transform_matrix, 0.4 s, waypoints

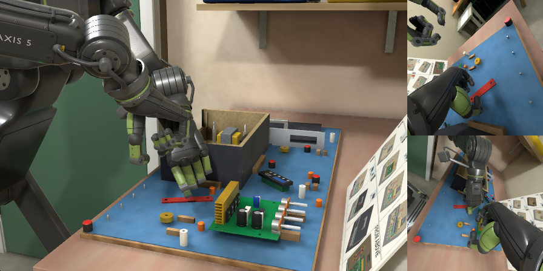R 423 -241 137, 0 0 -100, 26 97 0, 13, tips 17 27 106, 17 67 107, 7 43 74, -10 40 66, -21 39 60. L 428 -110 30, 20 14 -97, -42 90 4, 16, tips 17 -25 107, 17 -69 108, 6 -44 74, -10 -41 66, -21 -39 60. Base. Camera 736 -857 390, -33 90 -29, 94 35 -1
right matrix: -0.966 0.260 -0.001 0.423 0.260 0.966 0.000 -0.241 0.001 0.000 -1.000 0.137; gripper: 0.013; thumb: 0.017 0.027 0.106; index: 0.017 0.067 0.107; middle: 0.007 0.043 0.074; ring: -0.010 0.040 0.066; little: -0.021 0.039 0.060
left matrix: -0.884 -0.424 0.198 0.428 -0.403 0.905 0.140 -0.110 -0.239 0.044 -0.970 0.030; gripper: 0.016; thumb: 0.017 -0.025 0.107; index: 0.017 -0.069 0.108; middle: 0.006 -0.044 0.074; ring: -0.010 -0.041 0.066; little: -0.021 -0.039 0.060
base: 0.000 0.000 0.000

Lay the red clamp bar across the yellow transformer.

right little: -0.021 0.040 0.059
left matrix: -0.880 -0.432 0.198 0.429 -0.412 0.901 0.137 -0.109 -0.238 0.038 -0.971 0.003
